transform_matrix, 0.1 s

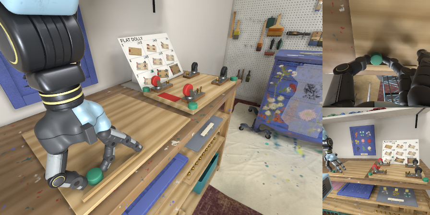R 611 178 33, 0 0 -100, -20 -98 0, 30, tips 0 -27 176, 30 113 166, 0 26 178, -30 114 166. Base. Camera 357 304 321, 42 -77 -48, -89 -46 -4
matrix: 0.980 -0.198 0.002 0.611 -0.198 -0.980 0.000 0.178 0.002 0.000 -1.000 0.033; gripper: 0.030; thumb: 0.000 -0.027 0.176; index: 0.030 0.113 0.166; middle: 0.000 0.026 0.178; ring: -0.030 0.114 0.166
base: 0.000 0.000 0.000

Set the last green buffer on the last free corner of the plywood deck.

matrix: 0.980 -0.198 0.003 0.611 -0.198 -0.980 0.000 0.177 0.003 -0.001 -1.000 0.034; gripper: 0.016; thumb: 0.000 -0.016 0.172; index: 0.030 0.105 0.171; middle: 0.000 0.008 0.172; ring: -0.030 0.106 0.171
